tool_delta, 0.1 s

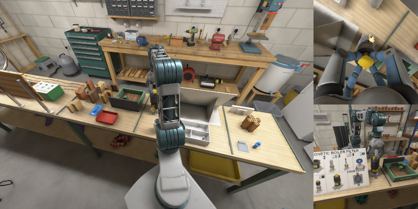R -12 525 662, 0 100 0, -88 0 47, 38, tips 0 -28 156, 29 0 157, 0 29 157, -28 0 157. Base. Camera 712, 0 71 71, 100 0 0

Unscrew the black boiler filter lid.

R501500497500500495485t500525487i464500478m500463477r536500478 B500500500
